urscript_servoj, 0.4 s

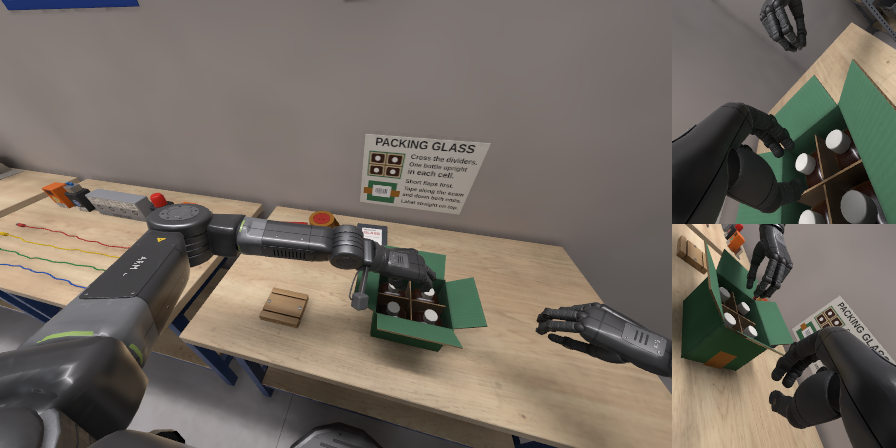R joints -3 34 34 113 91 -87 -62, 371 -353 199, 41 25 -88, 42 80 43, 9, tips 15 36 123, 23 61 125, 6 61 124, -10 41 66, -21 40 59. L joints 79 28 -96 105 65 -25 -1, 432 -90 185, 28 -30 -91, -8 94 -33, 32, tips 15 -22 125, 24 -69 125, 7 -69 125, -10 -41 61, -22 -40 55. Torso joints 374. Base. Head 13 40. Camera 75 18 656, 74 18 -64, 23 -97 0
servoj([-0.0486, 0.5962, 0.5947, 1.9706, 1.5918, -1.5107, -1.0879]) # right
rq_move(230) # right
set_thumb([0.015, 0.036, 0.123]) # right
set_index([0.023, 0.061, 0.125]) # right
set_middle([0.006, 0.061, 0.124]) # right
set_ring([-0.010, 0.041, 0.066]) # right
set_little([-0.021, 0.040, 0.059]) # right
servoj([1.3830, 0.4900, -1.6685, 1.8309, 1.1275, -0.4323, -0.0133]) # left
rq_move(170) # left
set_thumb([0.015, -0.022, 0.125]) # left
set_index([0.024, -0.069, 0.125]) # left
set_middle([0.007, -0.069, 0.125]) # left
set_ring([-0.010, -0.041, 0.061]) # left
set_little([-0.022, -0.040, 0.055]) # left
set_torso([0.374])
set_base([0.000, 0.000, 0.0000])
set_head([0.2333, 0.6968])

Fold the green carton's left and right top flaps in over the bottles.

servoj([0.0785, 0.5219, 0.4406, 1.6639, 1.7626, -1.6062, -1.4390]) # right
rq_move(233) # right
set_thumb([0.015, 0.033, 0.124]) # right
set_index([0.024, 0.060, 0.125]) # right
set_middle([0.006, 0.061, 0.125]) # right
set_ring([-0.010, 0.040, 0.066]) # right
set_little([-0.021, 0.039, 0.060]) # right
servoj([1.2057, 0.7180, -1.3944, 1.7676, 1.9485, -0.4460, -0.9449]) # left
rq_move(172) # left
set_thumb([0.015, -0.023, 0.125]) # left
set_middle([0.006, -0.069, 0.125]) # left
set_ring([-0.010, -0.041, 0.063]) # left
set_little([-0.021, -0.039, 0.059]) # left
set_head([0.2321, 0.6961])
